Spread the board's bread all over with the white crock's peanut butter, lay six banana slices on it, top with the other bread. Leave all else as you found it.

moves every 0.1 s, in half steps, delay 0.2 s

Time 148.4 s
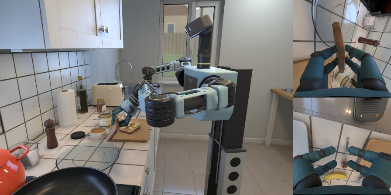C516 R500600577500600500510500401024t519480609i519520609m481520609r481480609e572535604 L461594462433574494426433494007t519512631i519489631m481490631r481513631e509553390

L525502620500526500500
L526500618500526500500
L526500618502526501500
L526500616503526499500
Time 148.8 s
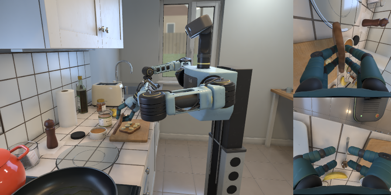C516 R500600577500600500510500401024t519480609i519520609m481520609r481480609e572535604 L465594482433574504426433505007t519512631i519489631m481490631r481513631e504554403

L523502605503526499500
L519500587502524501500
L513500557
L508498527502510501500
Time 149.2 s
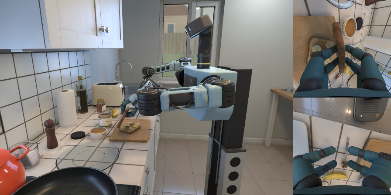C516 R500600577500600500510500401024t519480609i519520609m481520609r481480609e572535604 L468595501435575513427433515007t519512631i519489631m481490631r481513631e502554417

hold
hold
hold
L503500499
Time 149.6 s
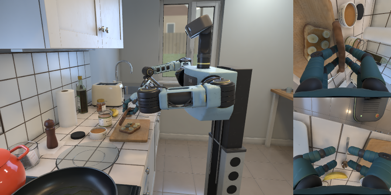C516 R500600577500600500510500401024t519480609i519520609m481520609r481480609e572535604 L470595509436574518428433520007t519512631i519489631m481490631r481513631e502554422

L503508499
L505522498
L509532496
L512540495
